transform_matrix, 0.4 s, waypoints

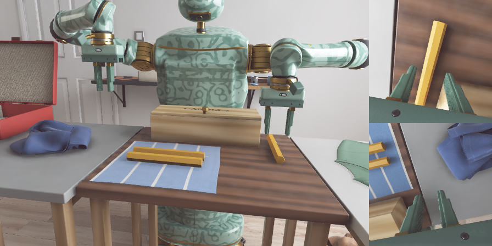R 485 -247 179, 0 0 -100, -1 -100 0, 24. L 453 265 70, -1 0 -100, -1 -100 0, 46. Base. Camera 1188 120 272, -95 -17 -26, -18 98 2
right matrix: 1.000 -0.007 0.004 0.485 -0.007 -1.000 0.000 -0.247 0.004 0.000 -1.000 0.179; gripper: 0.024
left matrix: 1.000 -0.010 -0.007 0.453 -0.010 -1.000 0.003 0.265 -0.007 -0.003 -1.000 0.070; gripper: 0.046
base: 0.000 0.000 0.000

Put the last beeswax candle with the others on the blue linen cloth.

right matrix: 1.000 -0.008 0.004 0.484 -0.008 -1.000 0.000 -0.247 0.004 0.000 -1.000 0.179
left matrix: 1.000 -0.007 0.001 0.457 -0.007 -1.000 0.002 0.265 0.001 -0.002 -1.000 0.015
